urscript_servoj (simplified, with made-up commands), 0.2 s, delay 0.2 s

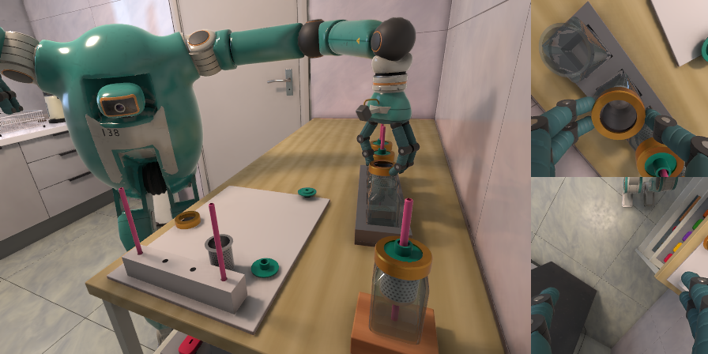R joints 133 75 -99 115 120 -84 -29, 395 -193 303, 0 0 -100, 0 100 0, 126, tips 0 -75 146, 12 74 147, -12 74 147. L joints 68 83 -58 69 -86 84 -162, 492 543 118, 0 0 -100, -96 -28 0, 50, tips 0 34 145, 12 -33 146, -12 -33 146. Torso joints 467. Base. Camera 981 178 337, -90 20 -38, 25 96 -8
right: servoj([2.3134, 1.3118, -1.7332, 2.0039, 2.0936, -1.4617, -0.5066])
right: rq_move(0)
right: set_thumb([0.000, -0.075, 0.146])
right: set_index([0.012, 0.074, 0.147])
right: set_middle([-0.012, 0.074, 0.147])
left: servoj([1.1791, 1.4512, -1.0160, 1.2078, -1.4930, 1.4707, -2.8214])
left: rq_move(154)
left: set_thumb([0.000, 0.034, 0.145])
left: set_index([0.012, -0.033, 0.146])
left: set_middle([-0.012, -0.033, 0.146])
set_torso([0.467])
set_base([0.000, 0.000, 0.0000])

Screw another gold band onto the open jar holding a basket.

right: servoj([2.3136, 1.3126, -1.7332, 2.0043, 2.0936, -1.4619, -0.5069])
left: servoj([1.2137, 1.4615, -1.0542, 1.2070, -1.4754, 1.4706, -2.5300])
left: rq_move(137)
left: set_thumb([0.000, 0.038, 0.145])
left: set_index([0.012, -0.038, 0.146])
left: set_middle([-0.012, -0.038, 0.146])
